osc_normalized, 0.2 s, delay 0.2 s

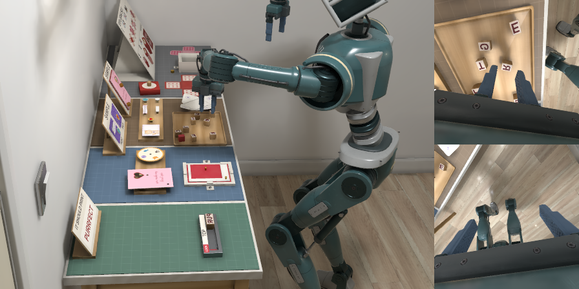R 382 -153 304, 0 0 -100, 0 -100 0, 110. L 501 147 70, 0 0 -100, -98 -21 0, 33. Base. Camera -454 1845 1069, 41 -76 -51, -87 -49 4

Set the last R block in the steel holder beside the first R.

[0.000, 0.000, 0.000, 0.000, 0.000, 0.000, -1.00, 0.000, 0.000, -0.094, 0.000, 0.000, 0.000, 0.40, 0.000, 0.000, 0.000]
